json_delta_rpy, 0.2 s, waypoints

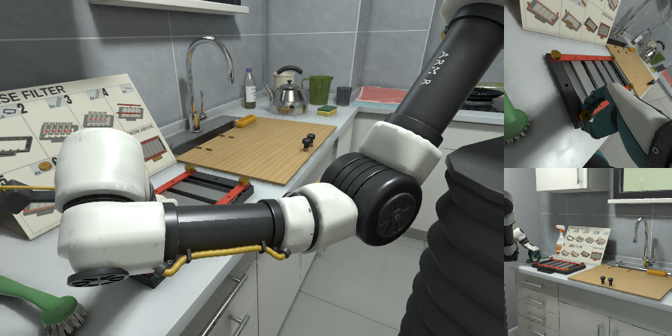R 478 -340 47, 0 1 -100, -28 -96 -1, 17, tips 14 31 124, 24 62 125, 6 63 125, -10 43 56, -22 42 51. Base. Camera 457 43 359, -35 -83 -43, -92 40 -2

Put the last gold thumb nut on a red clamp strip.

{"arm": {"position": {"x": 0.0, "y": -0.6, "z": 1.1}, "rotation": {"roll": 0.1, "pitch": 0.1, "yaw": 1.5}, "grip": 0.04, "thumb": {"thumb_x": 0.0, "thumb_y": -1.0, "thumb_z": 0.0}, "index": {"index_x": 0.0, "index_y": 1.0, "index_z": 0.0}, "middle": {"middle_x": 0.0, "middle_y": 1.0, "middle_z": 0.0}, "ring": {"ring_x": -0.2, "ring_y": -0.2, "ring_z": 0.0}, "little": {"little_x": 0.7, "little_y": -0.8, "little_z": 0.8}}}
